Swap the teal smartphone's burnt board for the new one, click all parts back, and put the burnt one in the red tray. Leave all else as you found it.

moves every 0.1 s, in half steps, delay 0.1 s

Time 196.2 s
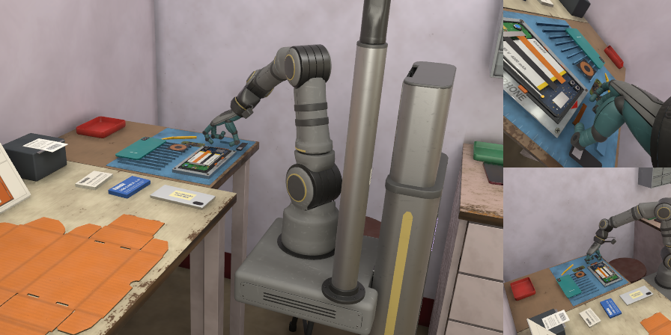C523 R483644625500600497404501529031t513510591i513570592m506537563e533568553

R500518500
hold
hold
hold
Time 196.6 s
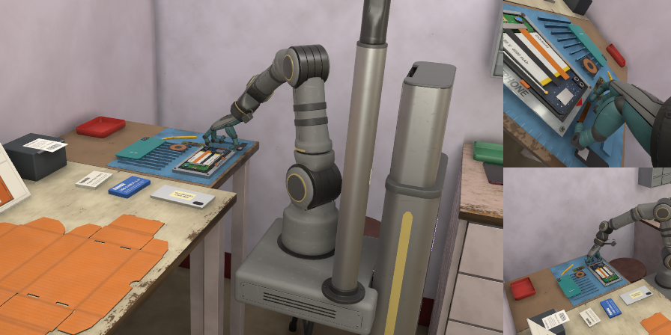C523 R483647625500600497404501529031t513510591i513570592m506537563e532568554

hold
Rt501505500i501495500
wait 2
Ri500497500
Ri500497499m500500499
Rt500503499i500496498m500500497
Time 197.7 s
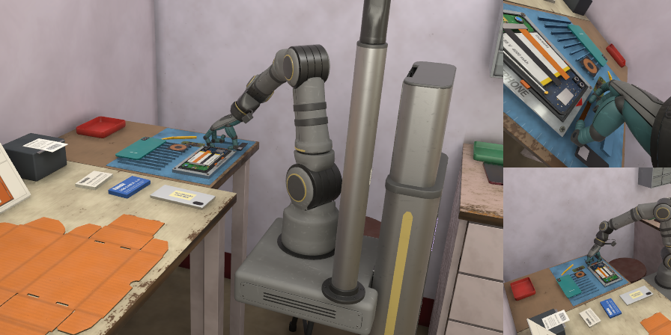C523 R483647625500600497404501529025t513513591i513565591m506537560e532568554

Ri500496500m500500497
hold
hold
Rm500500498
R498500502
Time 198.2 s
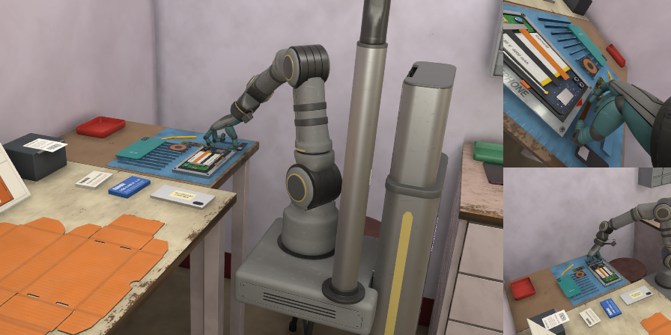C523 R483647625500600497404501529025t513514591i513565591m506537556e532568554

hold
R498498502
R498494500
R500488500
R500480500
R500474500
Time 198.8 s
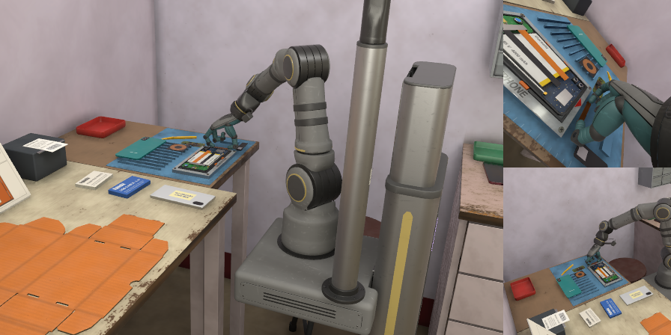C523 R482647625500600497404501529024t513514591i513565592m506537554e532568554

hold
hold
hold
hold
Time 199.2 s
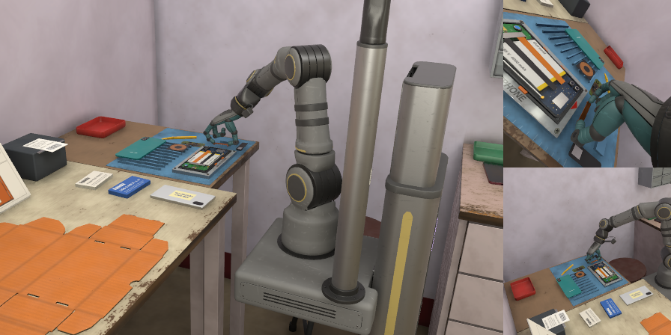C523 R483643625500600497404501530024t513514591i513565592m506537554e533568553

hold
R495490489500502500500
R490482472
R480482447500506500500
R474488430500508500500
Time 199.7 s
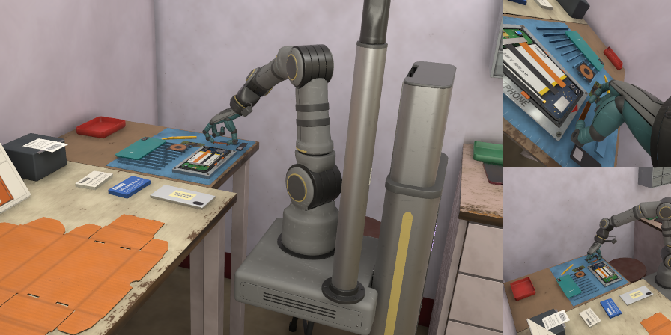C523 R482642622500600497405501530024t513514591i513565592m506537554e534568552

R474498428500508500500
R475504436498508500500
R485504458
R491504477
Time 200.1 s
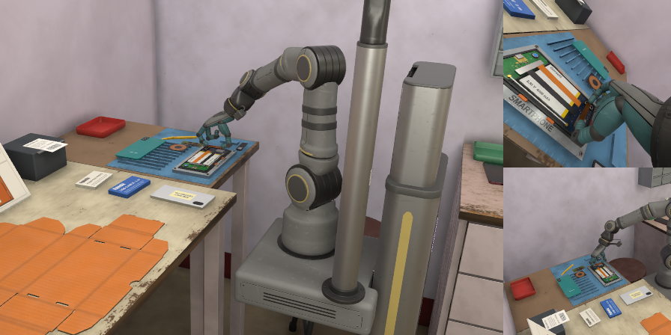C523 R478641612500600497406501534024t513514591i513565592m506537554e539566544

R496502491500500500500
R498500498
hold
hold
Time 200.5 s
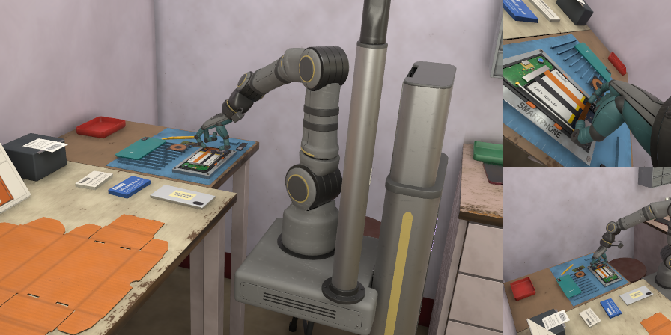C523 R477642610500600496406501535024t513514591i513565592m506537554e540566542

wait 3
R500506500500498500500
R500510502500496500500
R500512502
R500510502
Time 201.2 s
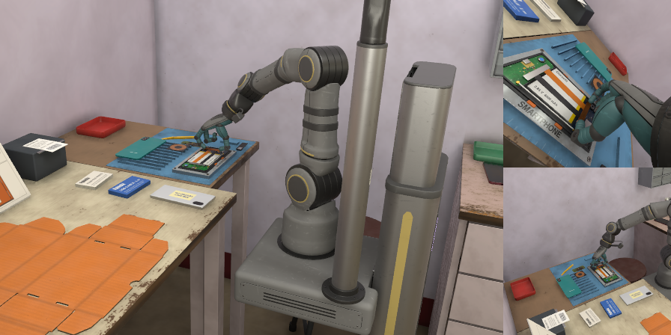C523 R477642610500600497406501534024t513514591i513565592m506537554e540566543

hold
hold
hold
Rt499503499i500497499
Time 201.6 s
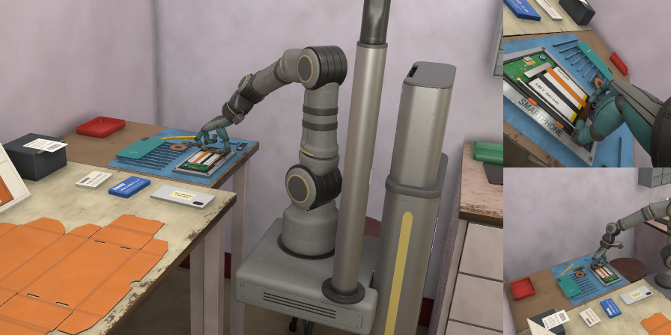C523 R477643610500600497406501533024t514514591i513565592m506537554e539566543

Rt500501500i500499500
Rt500499500i500501500
Ri500501500
R498500500t500497500i500502500
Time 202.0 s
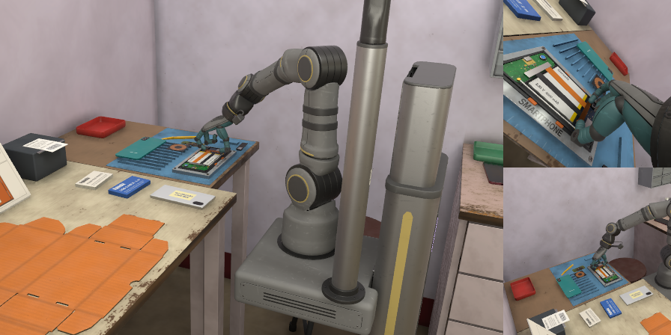C523 R477643610500600497406501533025t513513590i513565592m506537554e539566543

Rt500497500i500503500
Rt499497500i499504500m500500502
Rm500500505
Rm500500505
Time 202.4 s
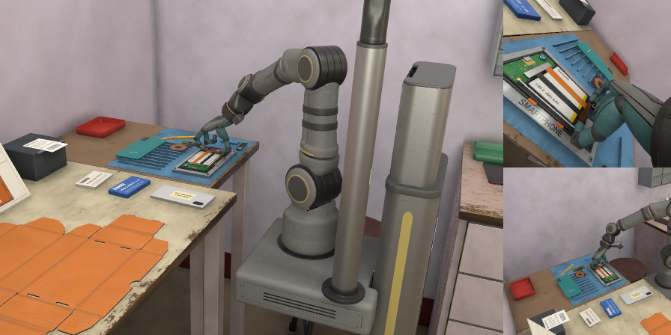C523 R477643610500600497406501533029t513511591i513568592m506537555e539566543

Rt500499500m500500505
hold
Rm500500502
hold
R500498502m500500501
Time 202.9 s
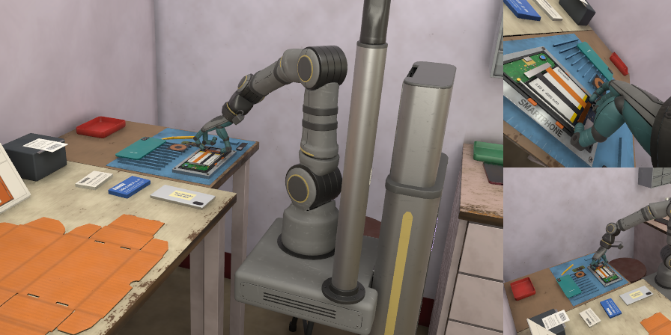C523 R477643610500600497406501533031t513509591i513570592m506537562e539566543

R500494502
R498490502
R498488500
hold
hold
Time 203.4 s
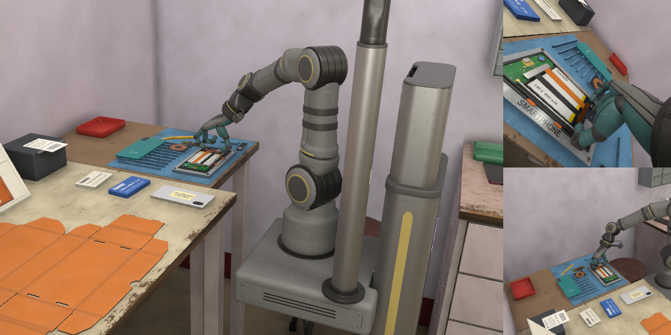C523 R477642610500600497406501533031t513509591i513570592m506537562e539566543

hold
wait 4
R500502502t501505500i501495500
R500504502i501490500
R500504502500502498500
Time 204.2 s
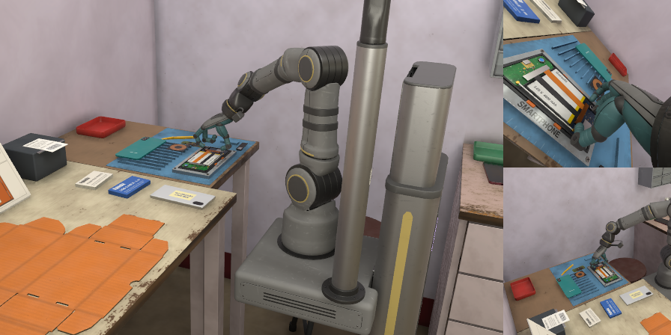C523 R477642610500600497406501533030t513510591i513569592m506537562e540566543

Rt500504500
hold
R498500500500500500500
Rt500502500
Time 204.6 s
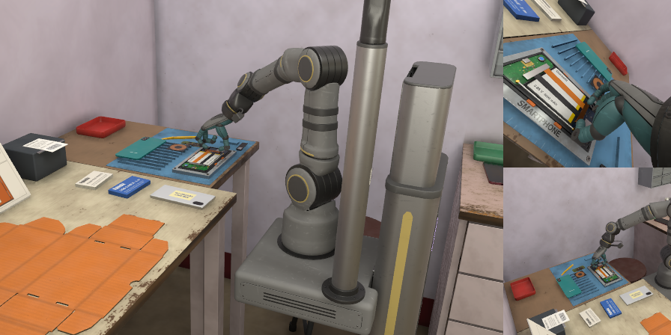C523 R477642610501600497406502534020t513516591i514560592m506537562e540566543

R498502500
R500506500t501502500
R500508500t500500499i500498499
R500510500t500502499i501496499m500500497
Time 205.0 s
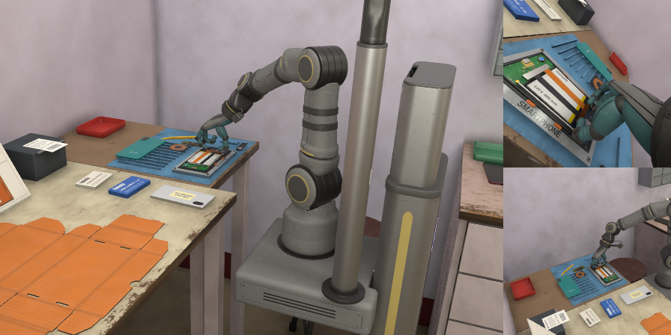C523 R477642610500600497406501534018t514518591i514560592m506537562e539566543

R498510500t500501500i500501500m499500500
R498512500i500502501
R498514500m500500502
R498514500
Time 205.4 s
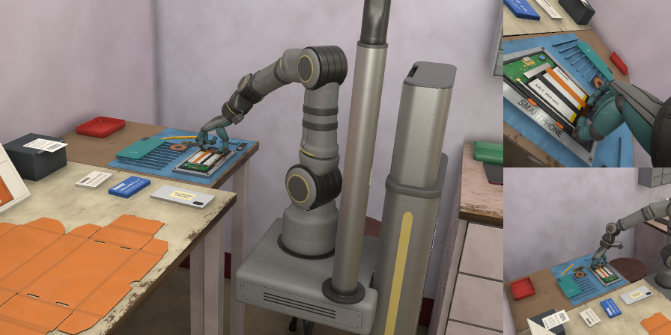C523 R477643610500600497406501534015t514519590i514558590m505537562e539566543

Ri499503502
R498506502
R498498502i499504502
R498486502
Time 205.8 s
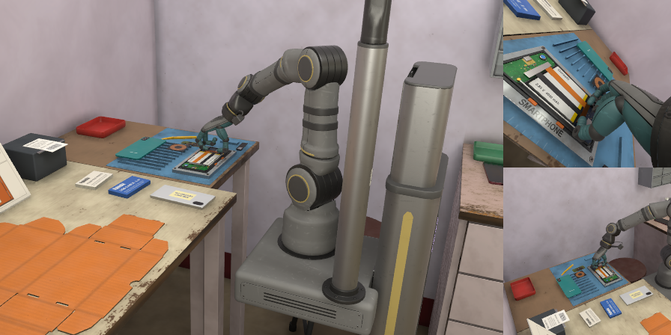C523 R477643610500600497406501534015t514519590i515558590m505537563e539566543

R498472502i499504502
R498458500i499503502
R500452500i500499500
R500462500
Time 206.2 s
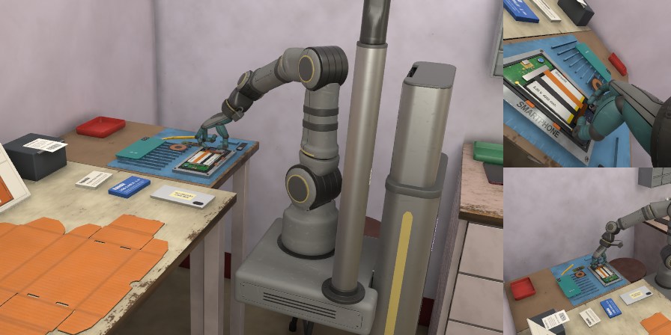C523 R477640610500600497406501534017t514519591i513562593m505537563e540566542

Ri500498499
hold
hold
hold
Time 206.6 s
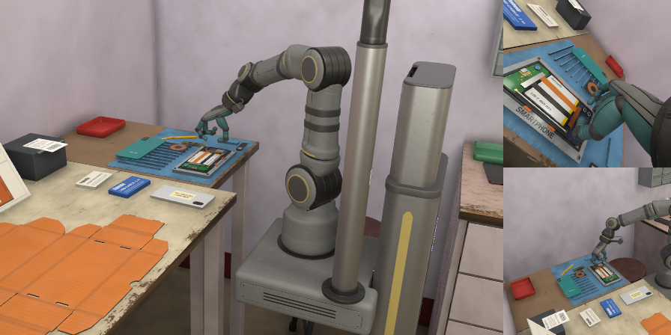C523 R477636610500600497406501534017t514519591i514560592m505537563e541566541

R498490500
R498480500
R498480500
R500486500
hold
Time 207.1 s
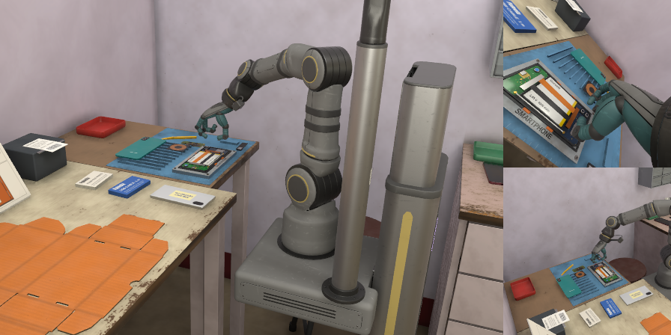C523 R477634610500600497406501534017t514519591i514560592m505537563e541566541

hold
hold
hold
Rt500498503i500503504m500500503
Rt500491510i500512511m499503518
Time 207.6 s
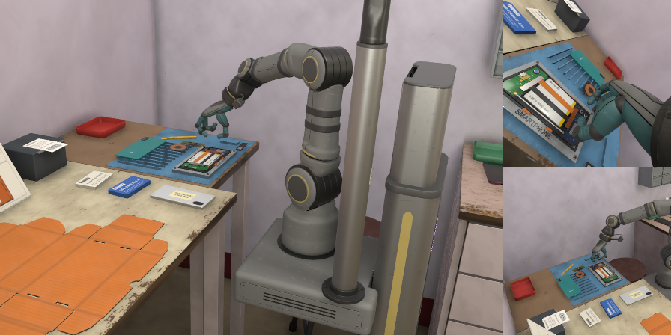C523 R477633610500600497406501534017t514519591i514560592m505537563e542566540

Rt501483513i501522512m498522536
Rt499476509i502524506m498544537
Rt499480503i504515502m499544523
hold
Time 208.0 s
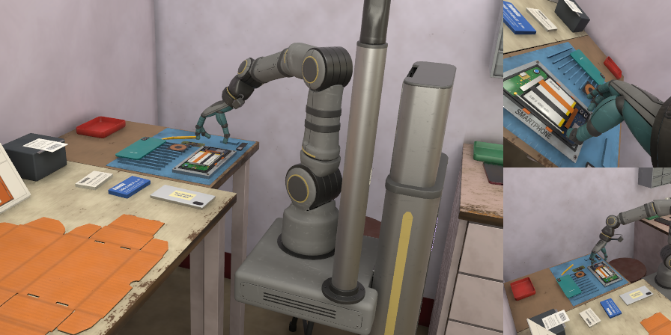C523 R477633610500600497406501534065t514498604i515586604m503566603e542566540

Rt499495499m500513500
Ri501500500m500508499
Rt500506501i500495501m500499499
R501500504500506500500t500512501i500489501m500491500
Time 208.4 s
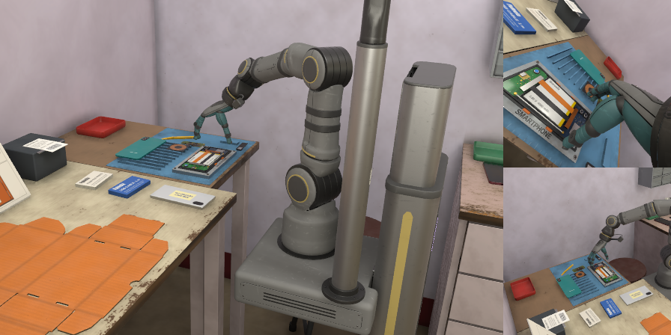C523 R477633610500600497406501534080t512491603i518588604m503587605e542566540

R504502509500514500500t500515501i500485501m500488500
R509502514500526500500t500512500i500488500m500488500
R515502519500536500500t500503500i500498500m500498500
R519502520502544498500t500501500i500499500m500499500
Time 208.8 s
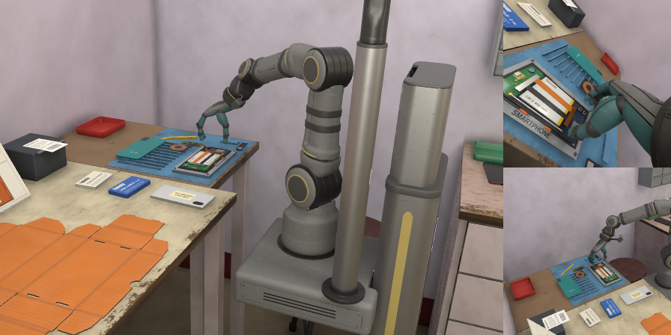C523 R478633611500600496409501541054t513506605i517573605m503574605e542566540

R521502522502546498500t500502500i500499500m500499500
R522502524502548498500t500508500i500495500m500497500
R520504524502548500500t500501500i500499500m500499500
R520504524502548500500t500501500i500499500m500499500
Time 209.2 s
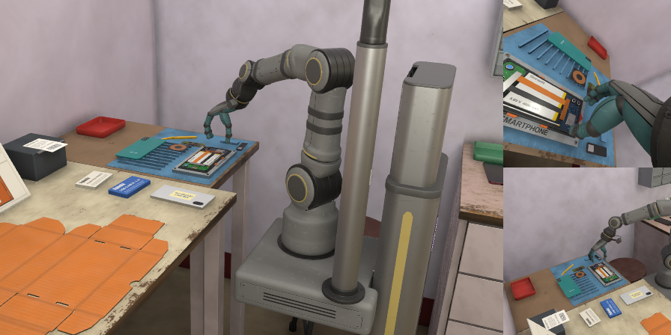C523 R482634614500600497422502562049t513510605i517571605m503573605e543566538

R520504524502548500500t500498500m500498500
R520504524502548498500
R520504524502548498500
R520502524502548498500
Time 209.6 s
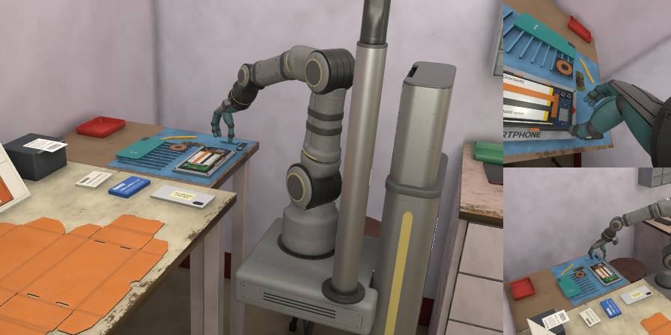C523 R485634618500600498440502580050t513509605i517571605m503571605e543567536

R522502524502548498500
R522502524502548500500
R522504524502548500500
R520504524502550500500
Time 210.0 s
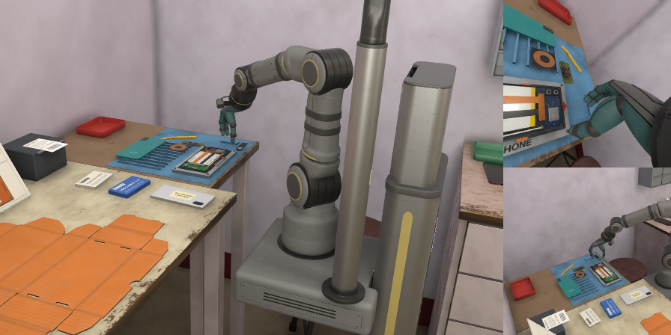C523 R488635622500600498462502593050t513508605i517571605m503571605e541567535

R520504524502550498500
R520502524502550498500
R520502526502548498500
R520502526502548498500
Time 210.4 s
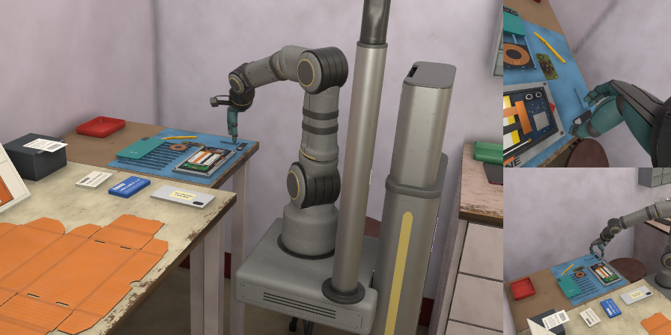C523 R491635625501600499488501599050t513508605i517571605m503571605e539566537

R522504524502548498500
R522504524502548500500
R522504524502548500500
R517510521502540500500
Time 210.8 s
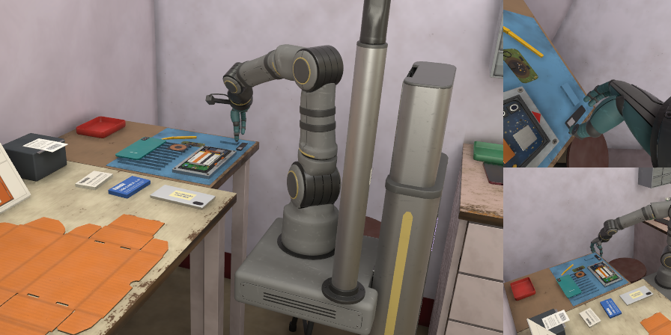C523 R495636629501600499514501599050t513508605i517571605m503571605e537566541

R512516516502532498500
R507516511
hold
R500504502500504500500
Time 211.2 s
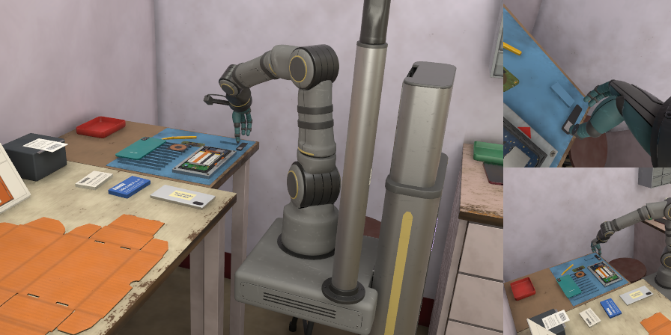C523 R497638632502600500530500595050t513508605i517571605m503571605e535567545

hold
R500500500
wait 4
R500506500
R500512500
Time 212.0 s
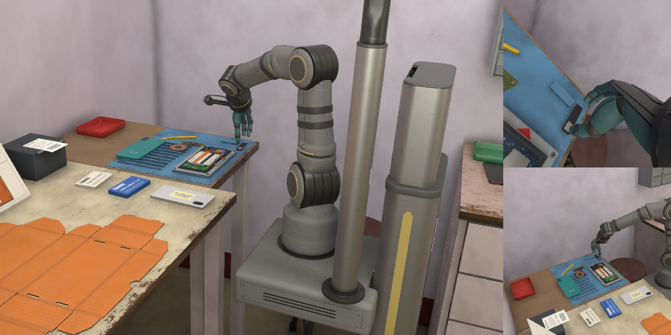C523 R497638632502600499531500595050t513508605i517571605m503571605e535567546

R500524500
R500530500500498500500
R500528500
R500520500
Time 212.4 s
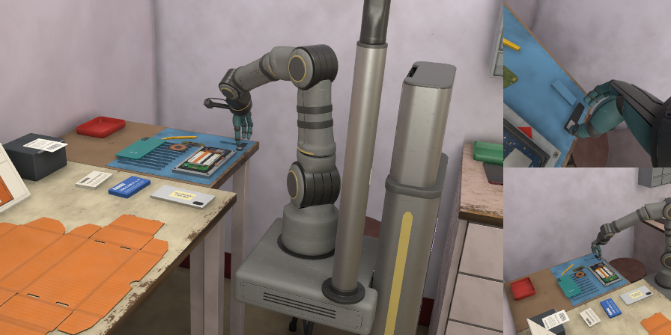C523 R497641631502600499531500595050t513508605i517571605m503571605e535567547

R500512500
hold
hold
hold
